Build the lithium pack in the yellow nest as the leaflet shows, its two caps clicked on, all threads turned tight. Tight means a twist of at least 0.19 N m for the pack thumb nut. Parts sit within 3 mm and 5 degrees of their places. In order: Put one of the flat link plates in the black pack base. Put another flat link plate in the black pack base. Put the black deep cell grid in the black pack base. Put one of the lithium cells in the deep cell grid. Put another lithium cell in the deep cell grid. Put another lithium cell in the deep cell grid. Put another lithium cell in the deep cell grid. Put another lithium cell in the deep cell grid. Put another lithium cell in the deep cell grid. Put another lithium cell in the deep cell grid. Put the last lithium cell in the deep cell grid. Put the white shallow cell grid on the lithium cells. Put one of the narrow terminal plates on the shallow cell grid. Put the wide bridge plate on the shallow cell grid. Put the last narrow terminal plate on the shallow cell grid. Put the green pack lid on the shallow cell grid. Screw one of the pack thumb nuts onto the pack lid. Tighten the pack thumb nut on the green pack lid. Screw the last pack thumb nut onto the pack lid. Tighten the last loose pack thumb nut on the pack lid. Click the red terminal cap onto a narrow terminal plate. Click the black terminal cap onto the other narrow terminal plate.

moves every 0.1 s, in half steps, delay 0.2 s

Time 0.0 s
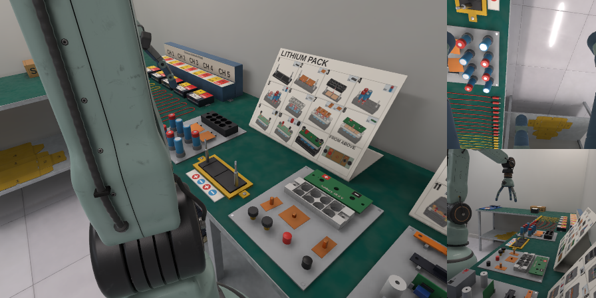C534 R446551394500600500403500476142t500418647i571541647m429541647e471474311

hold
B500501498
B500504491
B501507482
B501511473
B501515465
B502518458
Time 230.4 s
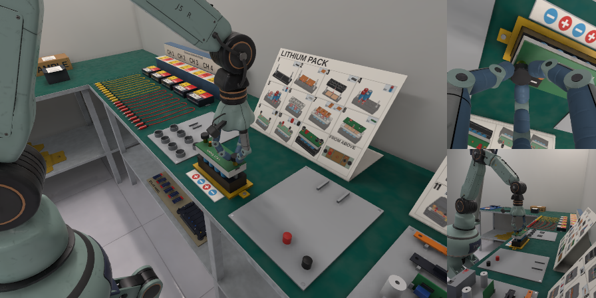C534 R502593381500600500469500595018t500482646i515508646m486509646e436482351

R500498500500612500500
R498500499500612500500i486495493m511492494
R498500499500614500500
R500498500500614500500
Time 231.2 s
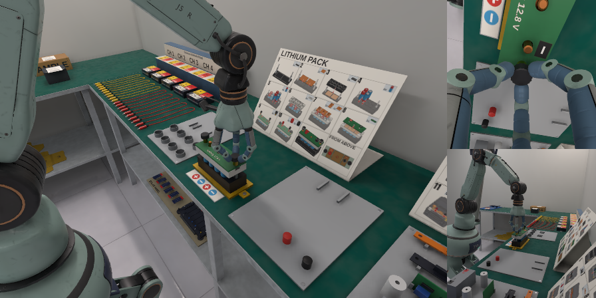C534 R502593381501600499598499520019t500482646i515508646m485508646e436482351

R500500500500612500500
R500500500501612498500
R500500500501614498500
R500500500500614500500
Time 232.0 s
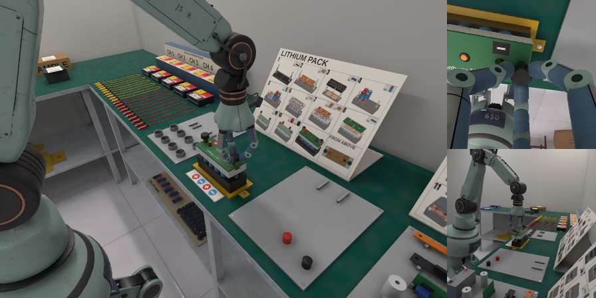C534 R502594381500600500497500400018t500482646i515508646m485508646e436482351

R500500500500614500500
R502500501500614500500
R500500500498586499500
R500500500498542499500
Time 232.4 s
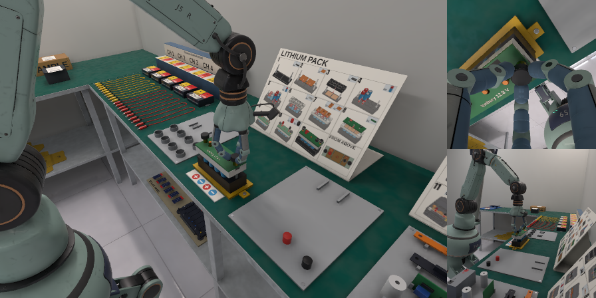C534 R502594381500600500425500434018t500483646i515509646m485508646e436482351

R500500500500512500500
hold
hold
Rt500505498i493497497m506495497
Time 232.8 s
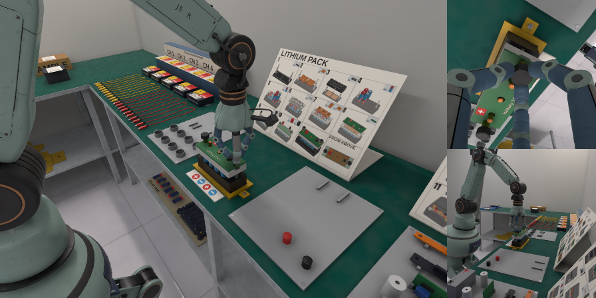C534 R502594381500600500418500443019t500482646i515509646m485508646e436482351

Rt500499500i499500500m501500500
Rt500498500i502501500m498501500
Rt500497500i503502500m497502500
hold
Rt500499500i501501500
R500500500500474500500i501501500m499501500
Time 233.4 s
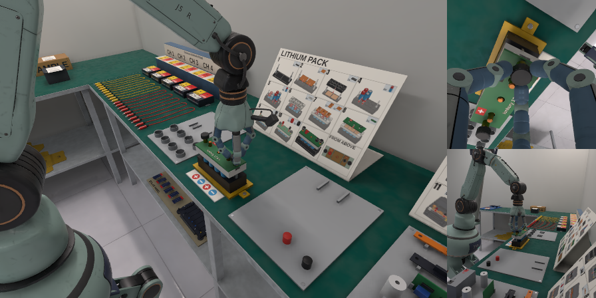C534 R502594381500600500418500443025t500479646i518510647m482510646e436482351

R500498500500430500500t500499500m499501500
R500498500500400500500
R500500500500388500500i501500500
R500500500500386500500m499500500
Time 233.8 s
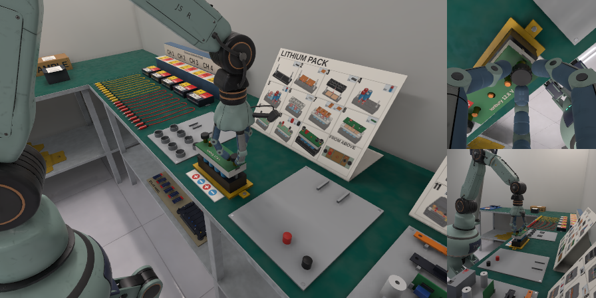C534 R502593381500600500451500413028t500478646i519511647m481511646e436482351

R500500500500386500500
R500500500500388500500
R500500500499388502500
R500500500499388502500
